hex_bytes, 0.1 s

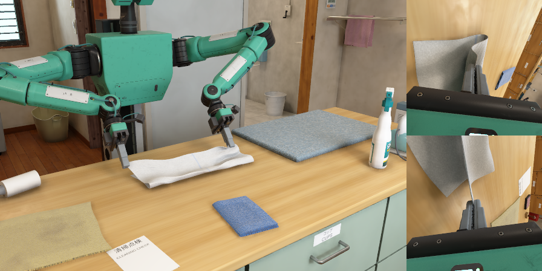R -249 489 1097, 33 71 -62, 33 -70 -63, 2. L 95 488 1259, 33 71 -62, 33 -70 -63, 2. Camera 543, 0 34 94, 100 0 0

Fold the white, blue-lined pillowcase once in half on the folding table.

81C7C682580183E7EFF438187777D97EE82A7E0F7A
